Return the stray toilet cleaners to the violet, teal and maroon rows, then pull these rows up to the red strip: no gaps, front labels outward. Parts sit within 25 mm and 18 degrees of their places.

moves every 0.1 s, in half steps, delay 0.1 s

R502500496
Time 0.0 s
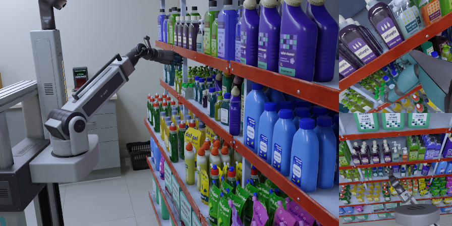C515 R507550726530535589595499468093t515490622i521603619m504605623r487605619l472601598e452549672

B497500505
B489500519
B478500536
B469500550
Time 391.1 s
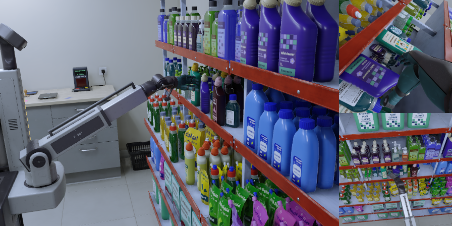C515 R535585709598520496504500600093t515483619i521611615m504612619r488612616l471608594e466583674

R462472548501494497500t500506501i500497501m500498500
R473484546501496494500t500502501i500498501m500498501r500497501l500496502
R482492545501498494500i500501500m500499500r500497501l500497502
R488494541500500496500t500508502i500497501m500498501r500496502l500496503
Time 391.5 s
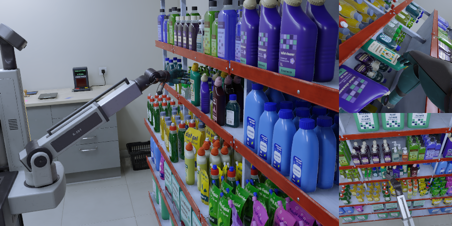C515 R528581718598518499501500600093t515486619i521609616m504611620r488610617l471605596e460580681

R494496542500500493500t500499500i500499501m500499501r500499501l500499501
R498498544499502491500t500501501i500496502m500496502r500496502l500497502
R502498539500504493500t500500501i500497502m500496502r500496501l500497502
R504498528501502494500t500503501i500496502m500496502r500495501l500496502
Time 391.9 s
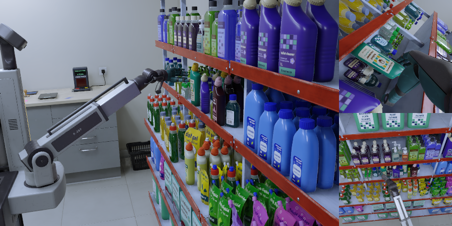C515 R527580728599512497503500600093t515487620i521606617m504608621r488607619l471603598e458582691

R506500517501502497500t500504501i500496502m500497501
R508500512499502498500t500503501m500497501
R504500507i500497501m500497501l500501500
R503500501i501500500
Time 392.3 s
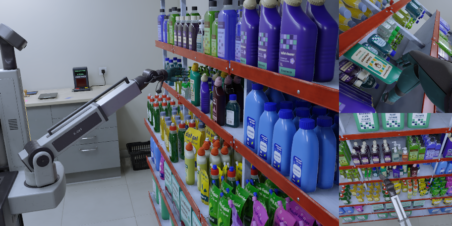C515 R528580733599510496504500600093t515492622i521602619m504604623r488603619l471599599e459582694

Rt500508502i500496502m500496501
Rt500501500i500502500m500499500l500501499
Ri500503499m500501500l501499500
Rt500507501i500499501m500498500
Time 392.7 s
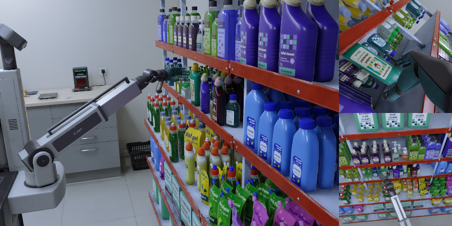C515 R528580733599510496504500600090t515495623i521601620m504601623r488603619l471601599e459582694

Rt500499499i500499500m500501499
R502498496l500498501
hold
hold
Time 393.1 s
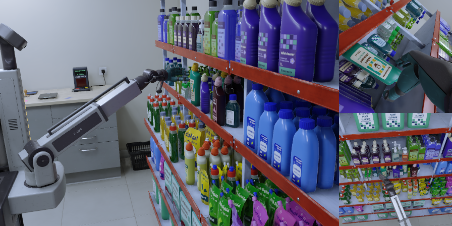C515 R528580733599510496504500600092t515494622i521601620m504602622r488603619l472598600e459582694

hold
R507500503501502497500t500501500i500499500m500498500r500498500l500499501
R513500508t500502500m500497500l500505497
R515502512501502497500t500504501m500498501r500498500l500503499
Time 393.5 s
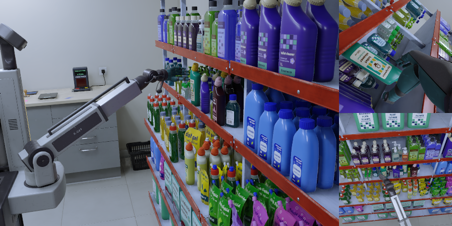C515 R529579734599509495505500600091t515494622i521600620m504601622r488602619l472598600e460583696

R517500511501504497500t501510501i500496501m500497501l500499500
R529500515500506496500t501500500i500502499m500499500l500500501
R542500518500508496500t500498500i500502500l500499501
R545500511501510497500m500501500l500501500
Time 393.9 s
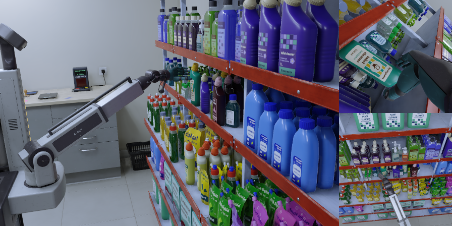C515 R534580737599506491509500600084t515499622i521599620m504599623r488600620l472599600e465584701

R539500501501510497500l500499501
R521500496i500499500l500498501
Ri499500500
Rt500507501i500497501m500497500
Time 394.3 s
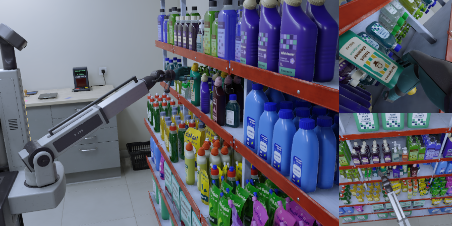C515 R540580738599505486514500599089t515496622i521600620m504600623r488600620l472598600e468584704

Rt500500499i500503499m500499500r500499500l500501500
Rt500502499i501500500m500496500r500495500
Rt500501499i500497501m500496500
Rt500504500i500496501m500496500r500496500l500498501
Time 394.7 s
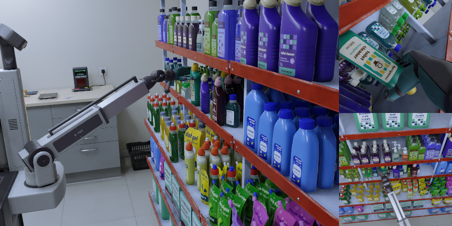C515 R540580738599505486514500599085t515499622i521601620m504597623r488597620l472598600e468584704

Rt500504500i500499500m500496500r500496500l500497502
Rt500504500i500498501m500496500r500496500
Rt500504500i500496501m500495500r500496500l500497501
Rm500495500r500496500l501497502
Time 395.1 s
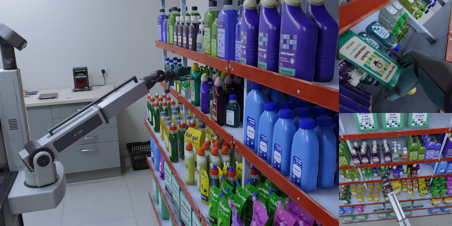C515 R540580738599505486514500599075t515504622i521597621m504591623r488592620l472595602e468584704

Rt500503500i500496501m500495500r500496500
Ri500496501m500495500r500496500l501500500
Rt500502500m500495500r500496500l500498501
Rt500498500i500495501m500495500r499496500l500496501
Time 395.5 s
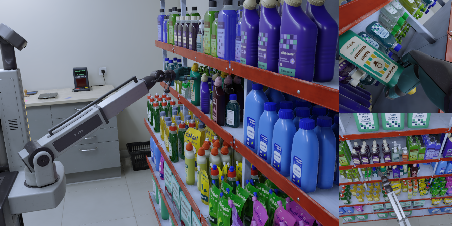C515 R540580738599505486514500599068t515506622i521592622m504586623r488587620l473593603e468584704

Ri500495501m500500499r499495500
Rm500501500r500495500
Rt500507500m500498499r500497500l500499501
Rt501521499i500492501m500493500l500496502
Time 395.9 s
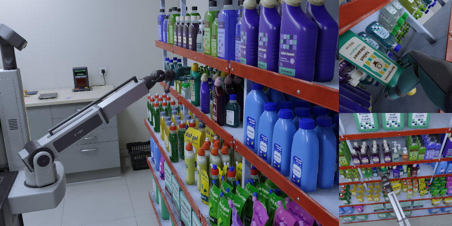C515 R540580738599505486514500599068t515504622i521588623m504585623r487582620l472589604e468584704

Rt501533495i499485501m500490499r500496500l500494502
Rt502534494i499482501m500490499r500494500
R503498498t502535493i499481500m500488498l500496501
R503492498t502535492l500497501
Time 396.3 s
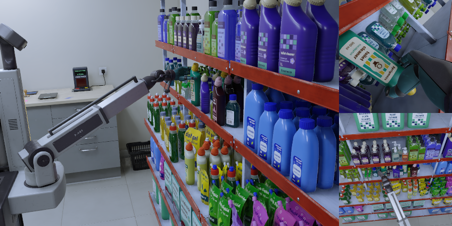C515 R540579738599505486514500599062t516507622i521586623m504582623r487582620l472583606e468584704

R501488497t502536492i500482500r501494499
R501488497t500536492
hold
Rt496535491
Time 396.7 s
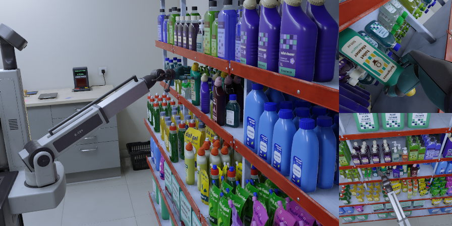C515 R540578738599505486514500599061t519507623i521586623m504582623r488580619l472581607e469582704

hold
R499494498
R499478498
R498462494t495535491
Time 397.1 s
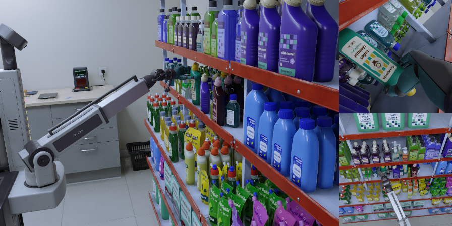C515 R540577738599505486514500599061t519508623i521586623m504582623r488580619l472581607e468581704

R492466481
R484478465498500501500
R478490440
R473494418
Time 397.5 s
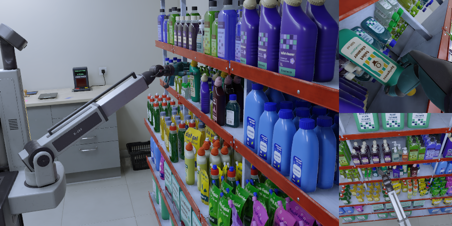C515 R537572730599505486514501599061t517508623i521586623m504582623r488581619l472581607e465577697

R474496405500502500500
R479498397t495535491m501489498
R489498395
R499496396500504500500
